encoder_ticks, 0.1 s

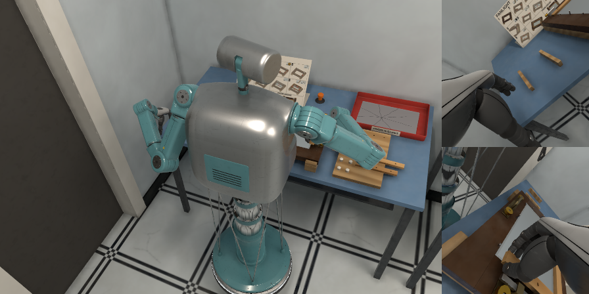R joints 25 50 -43 104 81 -63 -61, 363 -203 111, 5 0 -100, 0 100 0, 19, tips 14 29 124, 20 62 125, 4 63 125. L joints -33 9 71 130 66 -89 -38, 151 490 196, 0 0 -100, -100 0 0, 96, tips 15 12 123, 21 -106 124, 4 -106 125. Torso joints 426. Base. Camera -910 -423 1401, 60 35 -72, 41 -91 -9
2332,2621,1557,3236,2973,1331,1352,19,14,29,124,20,62,125,4,63,125,1675,2147,2853,3528,2804,1036,1614,96,15,12,123,21,-106,124,4,-106,125,426,0,0,2048

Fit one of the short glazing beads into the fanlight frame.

2331,2622,1558,3237,2972,1333,1353,4,16,49,117,20,48,121,5,57,122,1675,2147,2853,3528,2804,1036,1614,96,15,12,123,21,-106,124,4,-106,125,426,0,0,2048
